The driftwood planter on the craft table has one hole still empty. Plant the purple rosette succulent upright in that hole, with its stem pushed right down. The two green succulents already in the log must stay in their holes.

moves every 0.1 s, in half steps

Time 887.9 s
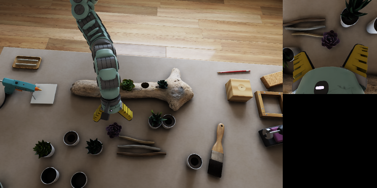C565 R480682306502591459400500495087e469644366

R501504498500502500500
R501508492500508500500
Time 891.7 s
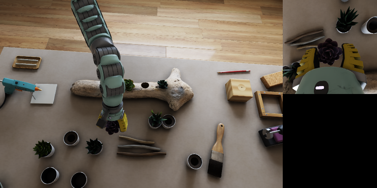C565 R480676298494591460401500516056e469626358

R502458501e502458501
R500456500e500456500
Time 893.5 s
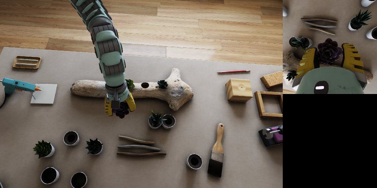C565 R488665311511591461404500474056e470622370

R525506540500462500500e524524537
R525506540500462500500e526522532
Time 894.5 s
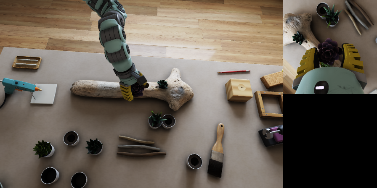C565 R502668332533591477443500418056e481629383

R525504540500462500500
R525504542500462500500
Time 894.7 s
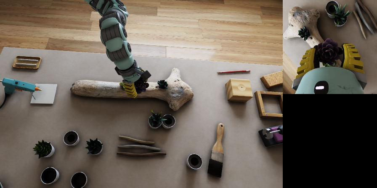C565 R505668336537591481455500411056e483629385

R527504542502460501500
R525508540502462501500
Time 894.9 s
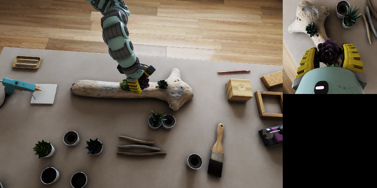C565 R507668341539591487468500405056e484629387

R525514540500462500500
R525522540500464500500
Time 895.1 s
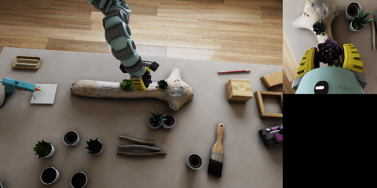C565 R510670345540591492481500402056e485630388

R520524531500472500500
R512518520500480500500
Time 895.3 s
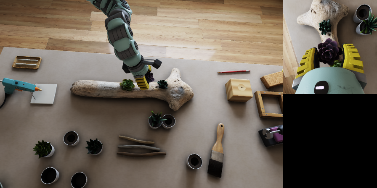C565 R512673348541591496490500400056e486631389

R505510508
R503504503500496500500
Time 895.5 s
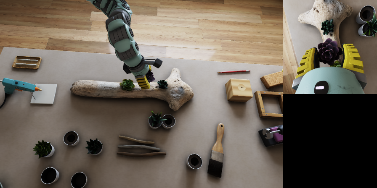C565 R513673349541591497493500400056e486632390

hold
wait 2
R498502499
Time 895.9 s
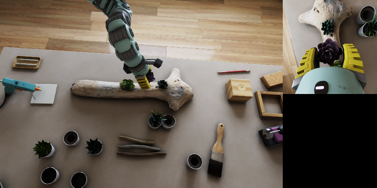C565 R513673349541591497493500400056e486632390

R496506499
R494510498
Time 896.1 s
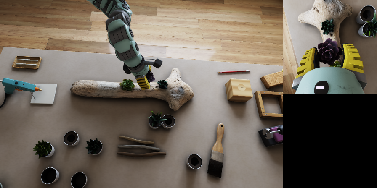C565 R512674349541591497493500400056e486632390

R494510498
R494508498
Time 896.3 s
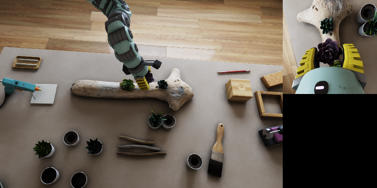C565 R512675348541591497493500400056e486633389

R496508499
R496510499
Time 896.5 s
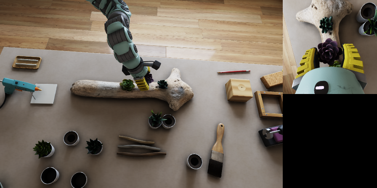C565 R511676348541591497493500400056e485634389

R498510499
R500510500
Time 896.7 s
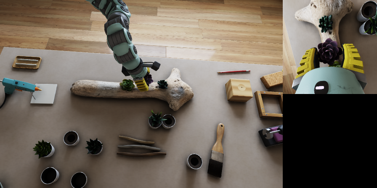C565 R511677348541591498493500400056e485634389

R500510500
R500510500
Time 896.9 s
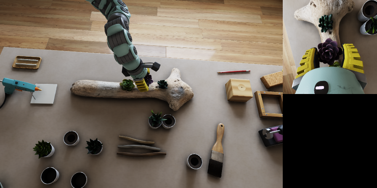C565 R511678348541591498493500400056e485635389

R500510500
R500510500
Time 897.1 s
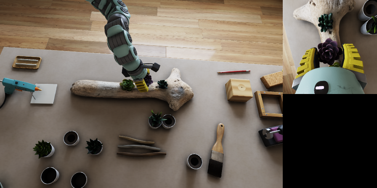C565 R511679348541591498494500400056e484635389

R498510499
R498510499
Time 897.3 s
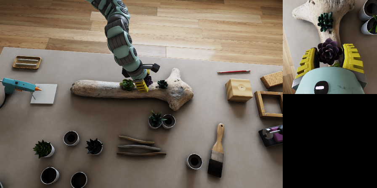C565 R511680348541591498493500400056e484636390

R500510500
R500510500
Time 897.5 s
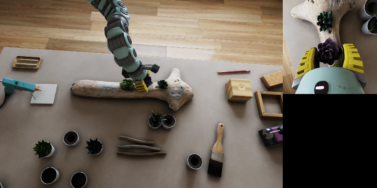C565 R511681348541591497493500400056e484637390

R500510500
R500512500
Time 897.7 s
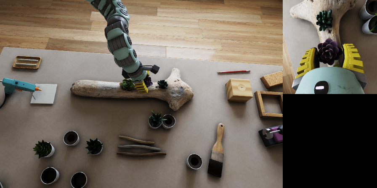C565 R511682348541591497493500400056e484637390

R500512500
R500510500
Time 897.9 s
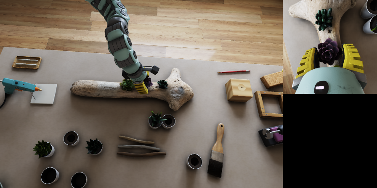C565 R511684348541591498493500400056e483638389

R500510500
R500510500
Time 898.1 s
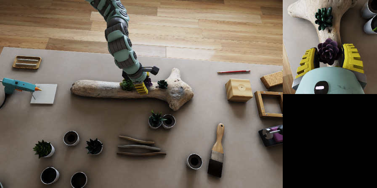C565 R511685348541591498493500400056e483638390

R498508499
R498506499
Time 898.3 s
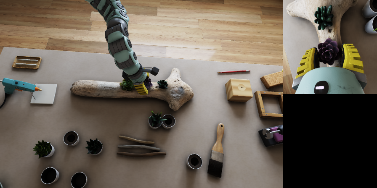C565 R511686348541591498494500400056e483639390

hold
R500504500
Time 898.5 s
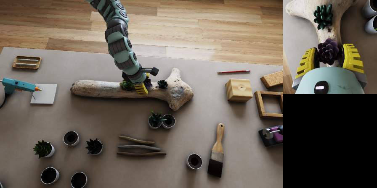C565 R511686348541591498493500400056e483639390

R500504500499500502500
R500506500
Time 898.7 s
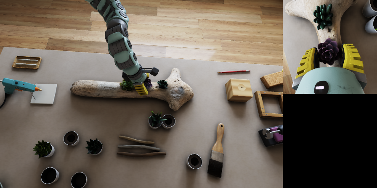C565 R511687348541591497493500400056e483639390

R500506500
R497500501
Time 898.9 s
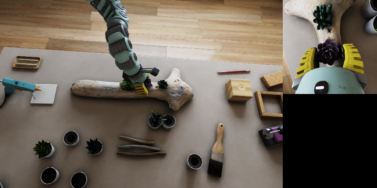C565 R511687348541591497493500400056e483639390

hold
R500500500
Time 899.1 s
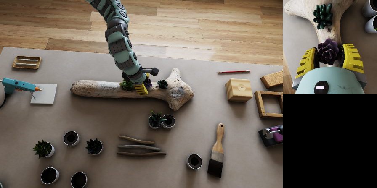C565 R511687348541591497493500400056e483639390

hold
R500500500
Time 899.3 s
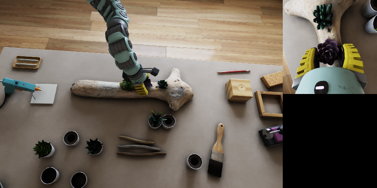C565 R511687348540591497493500400056e483639390

hold
R500500500500500500530
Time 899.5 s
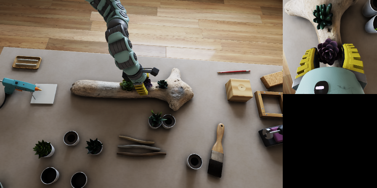C565 R511687348541591497493500400056e483639390

hold
hold
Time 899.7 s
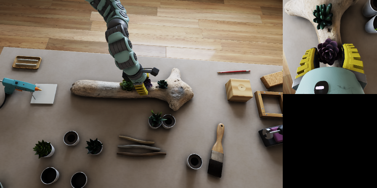C565 R511687348540591497493500400056e483639390

hold
hold
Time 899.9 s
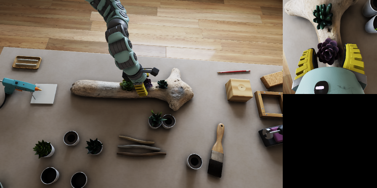C565 R511687348540591497493500400069e483639390

hold
hold
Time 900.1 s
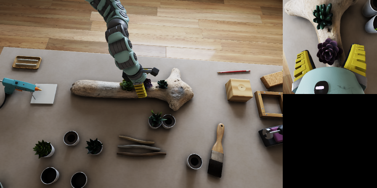C565 R511687348540591497493500400084e483639390

hold
R500494500
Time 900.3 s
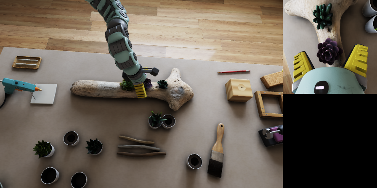C565 R511686348540591497493500400087e483639390

R500476500
R503454497
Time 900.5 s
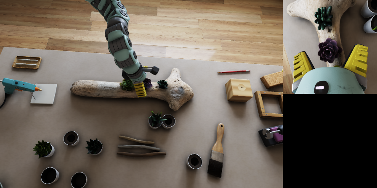C565 R511683348541591497493500400087e483638390

R508434490
R513426483
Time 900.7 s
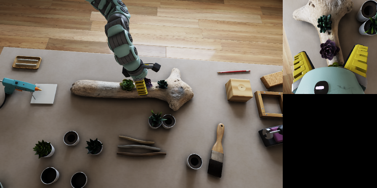C565 R512676347540591497493500400087e484635389

R516424474
R516432474e493462461
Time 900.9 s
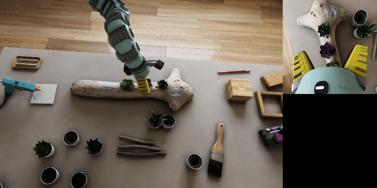C565 R513668344540591497493500400087e484630385

R513452482
R511470489
